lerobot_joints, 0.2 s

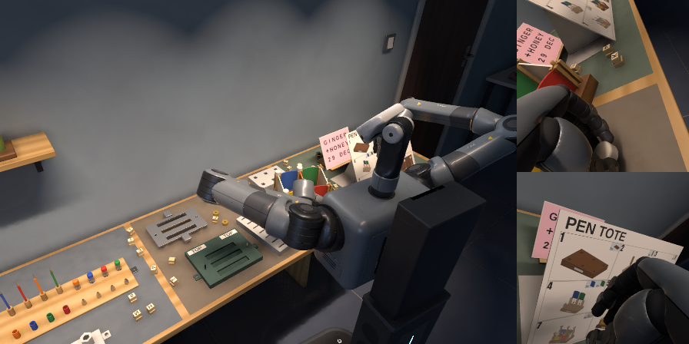R joints 57 133 -56 129 -92 59 -119, 419 -399 243, -1 0 -100, 82 -57 -1, 15, tips 17 31 124, 25 63 125, 6 62 125, -13 41 66. L joints 82 47 -105 130 30 -42 68, 387 -80 46, 0 0 -100, -50 87 0, 16, tips 17 -31 123, 25 -63 124, 6 -64 124, -13 -41 60. Torso joints 575. Base. Camera -445 654 1012, 71 -41 -57, -48 -88 2
{"right_j1.pos": 57.4, "right_j2.pos": 133.0, "right_j3.pos": -56.1, "right_j4.pos": 128.6, "right_j5.pos": -92.4, "right_j6.pos": 58.9, "right_j7.pos": -119.3, "right_grip.pos": 16, "right_thumb_x.pos": 17.1, "right_thumb_y.pos": 31.2, "right_thumb_z.pos": 123.9, "right_index_x.pos": 24.9, "right_index_y.pos": 62.9, "right_index_z.pos": 125.0, "right_middle_x.pos": 5.6, "right_middle_y.pos": 62.4, "right_middle_z.pos": 124.6, "right_ring_x.pos": -13.2, "right_ring_y.pos": 40.7, "right_ring_z.pos": 66.3, "left_j1.pos": 82.1, "left_j2.pos": 47.0, "left_j3.pos": -104.8, "left_j4.pos": 129.9, "left_j5.pos": 30.3, "left_j6.pos": -41.8, "left_j7.pos": 67.6, "left_grip.pos": 16, "left_thumb_x.pos": 16.8, "left_thumb_y.pos": -31.3, "left_thumb_z.pos": 122.9, "left_index_x.pos": 25.0, "left_index_y.pos": -63.1, "left_index_z.pos": 124.4, "left_middle_x.pos": 5.6, "left_middle_y.pos": -63.6, "left_middle_z.pos": 124.3, "left_ring_x.pos": -13.3, "left_ring_y.pos": -40.6, "left_ring_z.pos": 60.1, "t1.pos": 575.3, "forward.pos": 0.0, "left.pos": 0.0, "turn_left.pos": 0.0}

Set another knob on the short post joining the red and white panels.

{"right_j1.pos": 57.3, "right_j2.pos": 132.9, "right_j3.pos": -56.2, "right_j4.pos": 128.5, "right_j5.pos": -92.4, "right_j6.pos": 58.8, "right_j7.pos": -119.4, "right_grip.pos": 16, "right_thumb_x.pos": 17.0, "right_thumb_y.pos": 31.3, "right_thumb_z.pos": 123.9, "right_index_x.pos": 25.2, "right_index_y.pos": 63.2, "right_index_z.pos": 124.7, "right_middle_x.pos": 5.6, "right_middle_y.pos": 62.6, "right_middle_z.pos": 124.7, "right_ring_x.pos": -13.4, "right_ring_y.pos": 40.8, "right_ring_z.pos": 65.8, "left_j1.pos": 90.1, "left_j2.pos": 45.3, "left_j3.pos": -102.6, "left_j4.pos": 128.7, "left_j5.pos": 41.2, "left_j6.pos": -40.0, "left_j7.pos": 64.7, "left_grip.pos": 1, "left_thumb_x.pos": 19.8, "left_thumb_y.pos": -54.2, "left_thumb_z.pos": 114.2, "left_index_x.pos": 24.0, "left_index_y.pos": -51.5, "left_index_z.pos": 120.5, "left_middle_x.pos": 5.6, "left_middle_y.pos": -51.0, "left_middle_z.pos": 119.3, "left_ring_x.pos": -13.3, "left_ring_y.pos": -40.6, "left_ring_z.pos": 58.0, "t1.pos": 574.9, "forward.pos": -0.2, "left.pos": 0.0, "turn_left.pos": 0.0}
